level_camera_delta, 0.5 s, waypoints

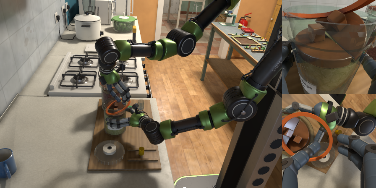R -50 540 825, 44 89 -7, 66 -38 -65, 30, tips 0 -24 146, 12 23 147, -12 23 147. L -79 672 890, -90 15 40, 41 1 91, 99, tips 0 57 145, 12 -59 147, -12 -59 147. Base. Camera 774, 3 53 85, 100 -6 0

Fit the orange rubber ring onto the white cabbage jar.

R513522493504498505501t500500500i500500500m500500500 L500500499500500500485t500469499i500526500m500525501 B500500500
